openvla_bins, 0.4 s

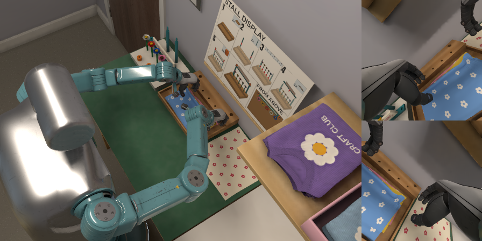R 141 20 1495, 1 49 87, 85 -46 25, 41, tips 15 18 124, 21 74 126, 4 75 125. L 36 -128 1579, 1 50 87, -85 46 -25, 41, tips 15 -19 124, 21 -75 125, 4 -75 125. Base. Camera 1399, 2 -51 -86

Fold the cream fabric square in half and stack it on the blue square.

128 128 128 128 128 128 108 128 128 128 128 128 128 128 128 128 128 128 128 128 128 128 109 128 128 128 128 128 128 128 128 128 148 123 129
